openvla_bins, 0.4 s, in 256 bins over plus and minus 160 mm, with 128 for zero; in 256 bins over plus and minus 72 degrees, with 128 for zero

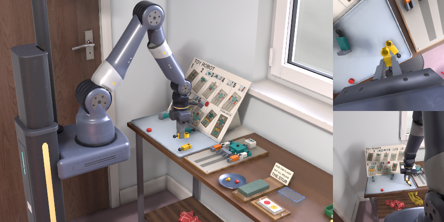R 59 99 2144, 0 91 41, 33 39 -86, 19. Base. Camera 1032, 0 -91 -41

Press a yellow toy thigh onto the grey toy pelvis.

158 133 105 128 181 152 0 128 128 128
